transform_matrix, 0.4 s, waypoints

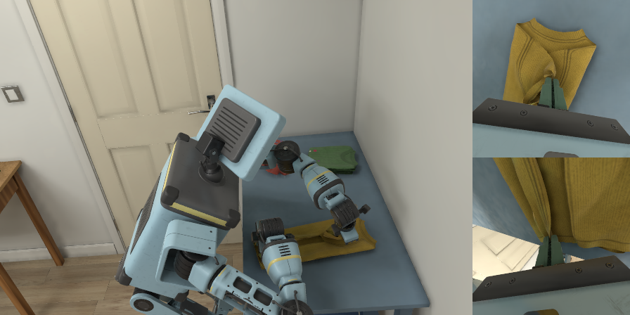R 267 1 31, -23 51 -83, 5 -84 -54, 3. L 583 -13 45, 14 37 -92, 24 -91 -33, 2. Base. Camera 313 -1046 1157, -7 82 -57, 99 1 -11
right matrix: 0.971 0.045 -0.233 0.267 0.163 -0.842 0.514 0.001 -0.173 -0.537 -0.825 0.031; gripper: 0.003
left matrix: 0.962 0.237 0.137 0.583 0.172 -0.913 0.370 -0.013 0.213 -0.333 -0.919 0.045; gripper: 0.002
base: 0.000 0.000 0.000

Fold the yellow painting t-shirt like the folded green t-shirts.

right matrix: 0.971 0.042 -0.236 0.267 0.167 -0.824 0.542 -0.001 -0.172 -0.566 -0.807 0.024; gripper: 0.006
left matrix: 0.959 0.240 0.148 0.584 0.166 -0.905 0.392 -0.019 0.228 -0.352 -0.908 0.030; gripper: 0.000
